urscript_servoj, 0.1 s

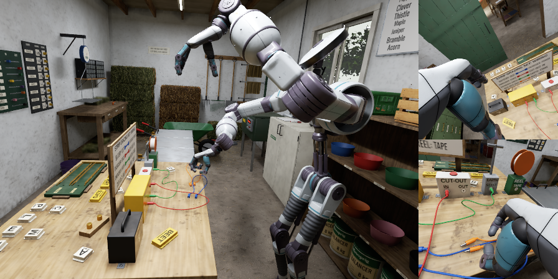R joints 70 57 -90 122 17 -77 128, 606 -210 66, 24 28 -93, 75 -67 0, 9, tips 24 36 132, 26 78 135, 8 54 92. L joints 108 36 -54 99 67 -109 51, 697 138 655, 0 0 -100, -100 0 0, 119, tips 21 14 152, 30 -130 154, 6 -130 154. Torso joints 544. Base. Camera 867 1074 643, -23 -94 -26, -97 23 6
servoj([1.2262, 0.9982, -1.5755, 2.1371, 0.2957, -1.3374, 2.2367]) # right
rq_move(235) # right
set_thumb([0.024, 0.036, 0.132]) # right
set_index([0.026, 0.078, 0.135]) # right
set_middle([0.008, 0.054, 0.092]) # right
servoj([1.8887, 0.6253, -0.9394, 1.7236, 1.1633, -1.8940, 0.8923]) # left
rq_move(0) # left
set_thumb([0.021, 0.014, 0.152]) # left
set_index([0.030, -0.130, 0.154]) # left
set_middle([0.006, -0.130, 0.154]) # left
set_torso([0.544])
set_base([0.000, 0.000, 0.0000])

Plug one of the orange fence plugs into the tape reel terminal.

servoj([1.2186, 0.9875, -1.5935, 2.1331, 0.2698, -1.3652, 2.3051]) # right
rq_move(232) # right
set_thumb([0.023, 0.036, 0.133]) # right
set_index([0.026, 0.081, 0.135]) # right
set_middle([0.008, 0.054, 0.093]) # right
servoj([1.8936, 0.6243, -0.9383, 1.7224, 1.1632, -1.8958, 0.8914]) # left
set_torso([0.543])
